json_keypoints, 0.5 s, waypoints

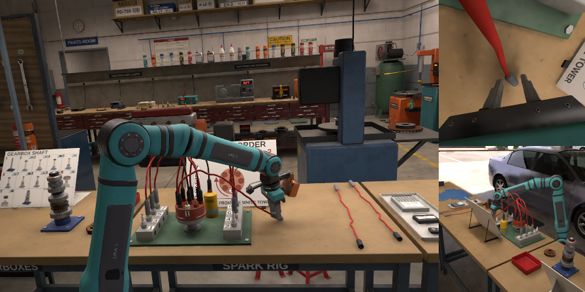R 665 -372 32, 23 -5 -97, 74 66 14, 38. Base. Camera -539 -661 598, 90 38 -22, 37 -92 -7
{"arm": {"points": [637.4, -366.8, 149.0, 643.3, -391.6, 28.2, 686.1, -353.3, 36.3]}, "base": [0.0, 0.0, 0.000]}

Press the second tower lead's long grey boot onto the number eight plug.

{"arm": {"points": [637.1, -367.3, 143.6, 657.7, -378.8, 25.5, 672.4, -365.6, 28.5]}, "base": [-0.1, -0.1, 0.000]}
